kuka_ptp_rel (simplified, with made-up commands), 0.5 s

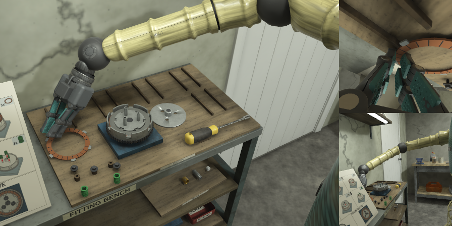R joints 82 19 73 72 131 43 -75, 835 145 48, -9 67 -74, -97 -23 -9, 11. Torso joints 741. Base. Camera 105 406 747, 56 -52 -65, -64 -77 6

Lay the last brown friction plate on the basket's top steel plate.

PTP_REL {A1 5.09, A2 2.92, A3 0.54, A4 4.40, A5 1.62, A6 7.02, A7 -3.22}
GRIP(6.5)
SET_torso({t1 -1.2})
